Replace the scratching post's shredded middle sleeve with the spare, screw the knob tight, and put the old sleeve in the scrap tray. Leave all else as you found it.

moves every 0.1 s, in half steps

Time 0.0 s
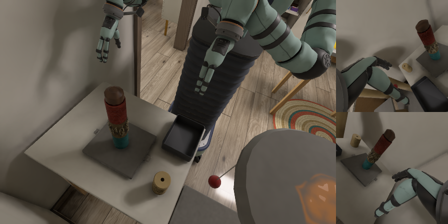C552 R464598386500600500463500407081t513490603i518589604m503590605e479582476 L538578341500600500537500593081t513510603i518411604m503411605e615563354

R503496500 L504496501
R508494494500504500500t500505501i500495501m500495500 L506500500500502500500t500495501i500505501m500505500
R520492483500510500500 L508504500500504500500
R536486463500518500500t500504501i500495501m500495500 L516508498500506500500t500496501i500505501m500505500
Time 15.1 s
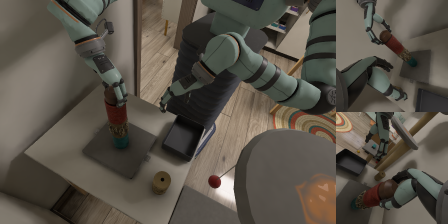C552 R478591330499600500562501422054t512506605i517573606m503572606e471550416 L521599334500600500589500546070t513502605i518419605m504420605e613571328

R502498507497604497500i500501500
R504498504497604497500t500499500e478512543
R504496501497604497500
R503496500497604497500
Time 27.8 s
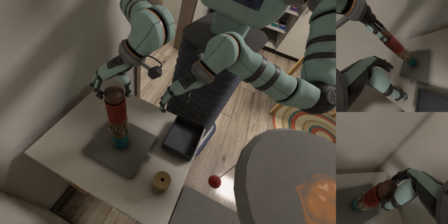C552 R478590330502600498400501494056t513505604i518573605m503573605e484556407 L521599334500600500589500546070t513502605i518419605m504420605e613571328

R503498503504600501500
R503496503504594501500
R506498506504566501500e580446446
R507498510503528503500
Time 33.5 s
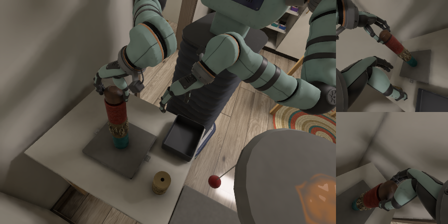C552 R478590329501600498408501538056t512505604i518573606m503574606e497553398 L521599334500600500589500546070t513502605i518419605m504420605e613571328

R506498508504548501500
hold
hold
hold
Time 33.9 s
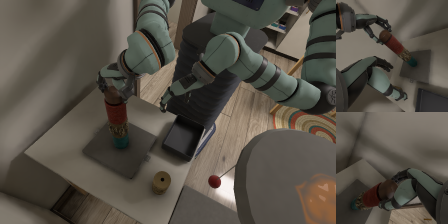C552 R478590329500600500414500550056t512505604i518573606m503574606e503547393 L522599334500600500589500546070t513502605i518419605m504420605e613571328

hold
Rt500501500m500499500
Rt500505500i500496500m500495500
R501496504500498500500
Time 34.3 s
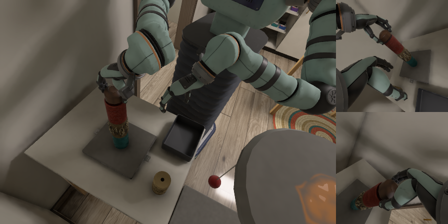C552 R478590330500600500413500550054t512506604i518573606m503573606e503547393 L521599334500600500589500546070t513502605i518419605m504420605e613571328

R501496504500496500500t500505500i500496500m500495500
R500496506500494500500t500504500i500495500m500496500
R502496507500486500500t501513499i499491499m500496499
R500496506500472500500t502527495i499483498m500491498
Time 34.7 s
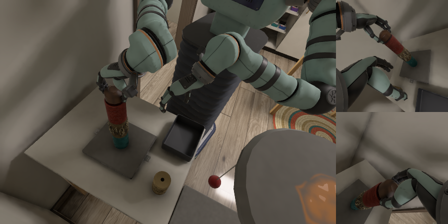C552 R478590330500600500409500542046t513510605i518569605m503568605e502549394 L521599334500600500589500546070t513502605i518419605m504420605e613571328

R500496503500442500500t503538489i499476495m501488497
R500496506500414500500t502535490i500478495e420540559
R502496507500400500500t502533491m501487497
R500498506501398499500t501526494i499482497m500490498
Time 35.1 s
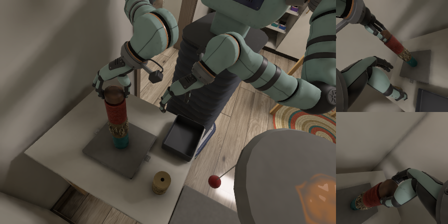C552 R478590329499600500401499489044t513512605i519568605m503568605e487557406 L521599334500600500589500546070t513502605i518419605m504420605e613571329

R500498506501398499500t500519496i499486498m500492498
R500496506499398499500t499514498i499490499m500494499
R501498504499398499500t498510498i499492499m501495499
R501498504499396499500t498507499i499494499m501496499
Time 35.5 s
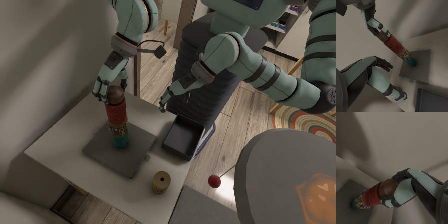C552 R478590330499600500445500417045t513512604i518570605m503569605e472556419 L521599334500600500589500546070t513502605i518419605m504420605e613571329

R500496506500396497500t498506500i499494500
R500496503501398499500t499509499i499491499m501493499
R500496503499398499500t500514498i499486499m501490499
R500496503499398499500t501523495i500481497m500487498
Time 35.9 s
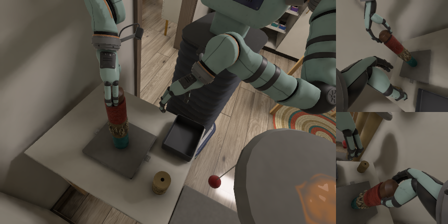C552 R478590330499600501520501402045t512512604i518570605m503570605e466553425 L521599334500600500589500546070t513502605i518419605m504420605e613571329

R500496503499400499500t501524494i500481497
R500496503500398497500t501523495
R500496503500398497500t501520496i499485498m501489498
R500496500500406500500t501517497i499487498m501491498
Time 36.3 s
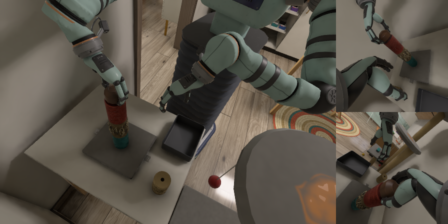C552 R478590330500600500582500443044t512512604i518569605m503569606e473549414 L521599334500600500589500546070t513502605i518419605m504420605e613571329

R501496501500442500500t501514498i499489499m501492499
R504496504500480500500t500512499i499491500m501494499
Rt500511499i499493500
Rt500511499
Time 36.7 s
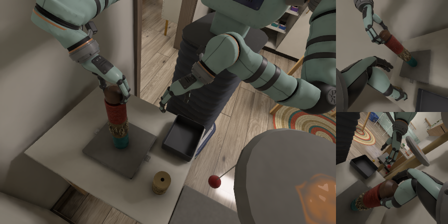C552 R478590330500600500591500458045t512510605i518568606m503568606e479544406 L521599334500600500589500546070t513502605i518419605m504420605e613571329

Rt500509499i499495499m500496499
R501496504500502500500t500503500i500498500m500499500
R501496504500504500500t500499500i501500500m500501500
R500496503499504501500t500499500i500501500m500501500
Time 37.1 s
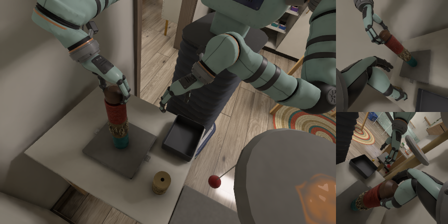C552 R478590330500600500590500456048t512509605i519569606m503569606e479544406 L521599334500600500589500546070t513502605i518419605m504420605e613571329

R500498503499512501500t500498500i500502500m500502500
R499498504500548500500t500498500i500503500m500502500
R500498506499584499500t501496500i500504500m500504500
R502498507497600497500
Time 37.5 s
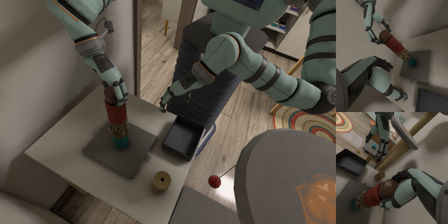C552 R478590330499600500570501429052t512507605i518572606m503571606e471550416 L521599334500600500589500546070t513502605i518419605m504420605e613571329

R503496506497606497500t501498500i499502500e464526563
R503496503497606497500i499500500
R504498501497604497500
R503496500497604497500
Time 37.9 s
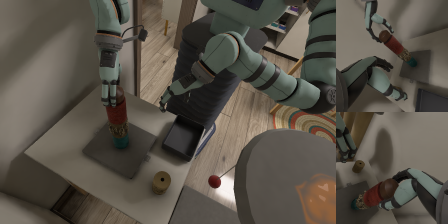C552 R478590330501600499498499400056t513505605i518574606m503574606e465553426 L521599334500600500589500546070t513502605i518419605m504420605e613571328

R503496500499604499500
R503496500499606499500
R501498501501606499500
R501496501503606500500
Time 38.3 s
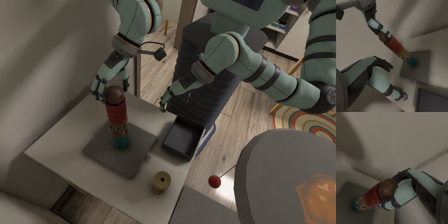C552 R478590330502600498420500440056t513505605i517573606m503574606e472555418 L521599334500600500589500546070t513502605i518419605m504420605e613571328

R503496500503606500500
R504498501504604501500
R503498503504604501500
R503496503504600501500
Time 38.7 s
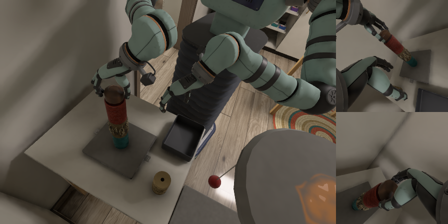C552 R478590329501600498401502515056t513505605i517573606m503574606e489555403 L521599334500600500589500546070t513502605i518419605m504420605e613571328

R503496503504592501500
R506498506504562501500e576446448
R506498508504526501500
hold
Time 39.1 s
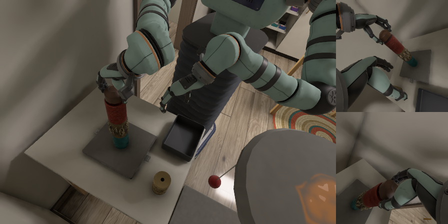C552 R478590329500600500414500551056t513505605i517573606m503574606e504546393 L522599334500600500589500546070t513502605i518419605m504420605e613571328

hold
R502498507
hold
hold
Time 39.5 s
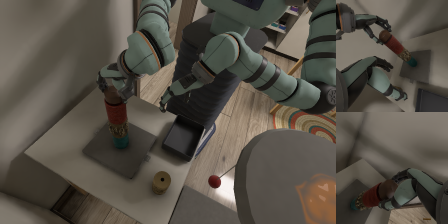C552 R478590329500600500414500550056t513505605i517573606m503574606e504546392 L521599334500600500589500546070t513502605i518419605m504420605e613571328

R503498506
hold
hold
R500496506499498499500t500501500m500499500
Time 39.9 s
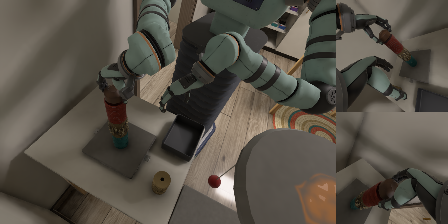C552 R479590329500600500414500550056t513505605i517573606m503574606e504546392 L521599334500600500589500546070t513502605i518419605m504420605e613571328

Rt500505500i500496500m500495500
R500496506500496500500
R500496506500494500500i500496500m500495500
R502498507499486501500t500504500i500496500m500496500
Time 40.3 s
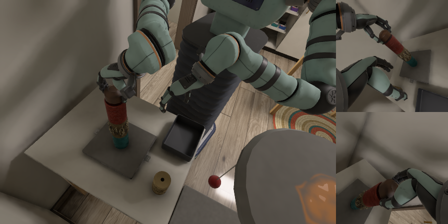C552 R478590330500600500411500546049t513509605i517570606m503569606e503548393 L521599334500600500589500546070t513502605i518419605m504420605e613571328

R501496504499472501500t501513499i500492499m500496499e472526520
R500496503500442500500t502527495i500483498m501491498
R501496504500414500500t503537489i500475495m501487497
R500498506501402499500t502535490i499477495m501488497
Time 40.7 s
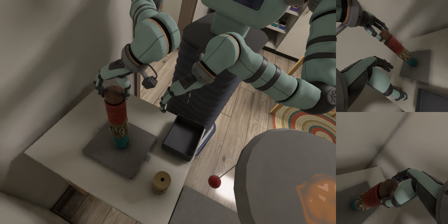C552 R478590329499600500400499508044t514512605i518569605m503568605e493557402 L521599334500600500589500546070t513502605i518419605m504420605e613571328

R500498506501398499500t502532491i499477495m500486497
R500498506499398499500t501526494i499481497m500489498
R500498506499398499500t499519496i499485498m501491498
R501498504501396499500t498514498i499489499m501493499
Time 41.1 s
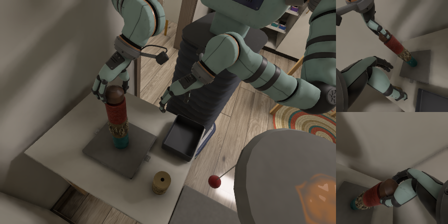C552 R478590330499600500430500429044t514512605i518570605m503569605e475558416 L521599334500600500589500546070t513502605i518419605m504420605e613571328

R501498504501396499500t498509498i499491499m501494499
R501498504500398497500t498506499i500493499m501495499
R501498504500398497500t499505499
R500496503499398499500t500509499i500489499m501492499
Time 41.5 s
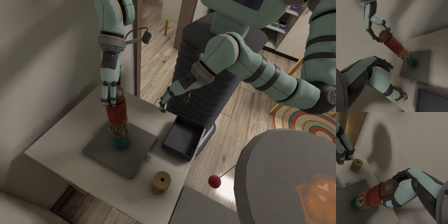C552 R479590330499600501490501400046t512512604i518570605m503570605e467555425 L521599334500600500589500546070t513502605i518419605m504420605e613571328

R500496503499398499500t502516498i499485499m501489498
R500494503500400497500t502521496i499483498m500488498
R500494503500400497500
R500496503499398499500
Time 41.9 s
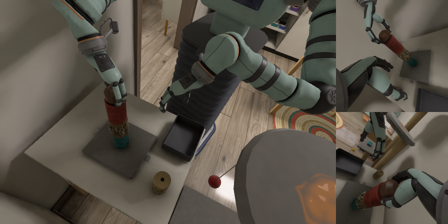C552 R478590330500600500570501428044t512512604i518569605m503569605e470551419 L521599334500600500589500546070t513502605i518419605m504420605e613571328

R500496503499404499500t502519497i499486498m501490498
R503496503500442500500t502517497i499487498
R503496503500480500500t501515498i499489499m501491498
Rt501514498i500491499m501494499
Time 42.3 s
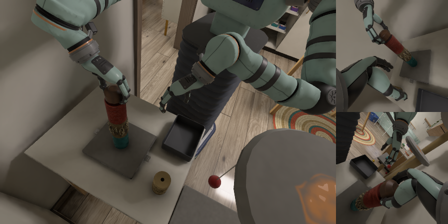C552 R478590330501600500591499458045t513511604i517568605m503568605e479544406 L521599334500600500589500546070t513502605i518419605m504420605e613571328

Rt501513499i500493500
Rt501512499
hold
Rt500506500i500496500m500497500
R501496504500502500500t500501500i500500499m499500500
R501496504500504500500t500499500i500501500m500501500
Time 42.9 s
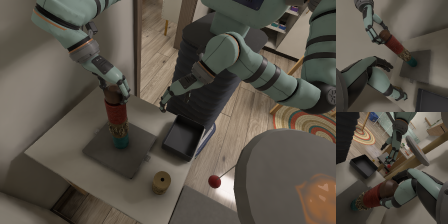C552 R478590330500600500591500458046t513510605i518568606m503568606e479544406 L521599334500600500589500546070t513502605i518419605m504420605e613571328

R501496504500504500500t500499500i500502500m500502500
R501498504500528500500t500498500i500502500m500502500
R500498503499570501500t500498500i500503500m500503500
R500496506497596500500t500496500i500504500m500504500
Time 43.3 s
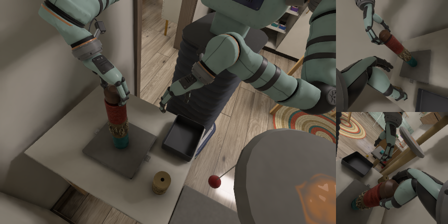C552 R478590329499600501576501435051t513508605i518571605m503571606e473549414 L521599334500600500589500546070t513502605i518419605m504420605e613571328

R502496507497604497500t500497500i500502500
R503496506496604496500e471518553
R504498501494604497500
R506498500497604497500m501500499
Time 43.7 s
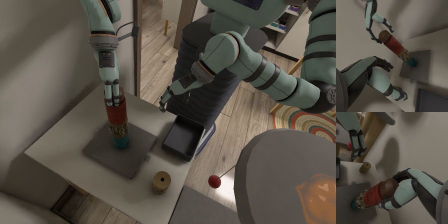C552 R478590330500600499518499402056t513505605i518574605m503574606e466553426 L521599334500600500589500546070t513502605i518419605m504420605e613571328

R503498500500606497500
R501496501499606499500
R501496501500604500500
R501496501501606499500
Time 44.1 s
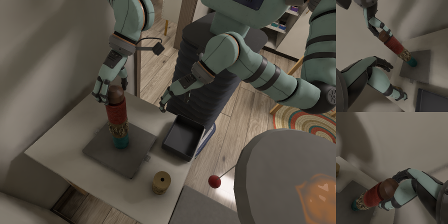C552 R478590330502600498434499425056t513505605i518573605m504574605e471555420 L521599334500600500589500546070t513502605i518419605m504420605e613571328

R501496501503606500500
R503496500504606501500
R504496501504606501500
R503496503504604501500
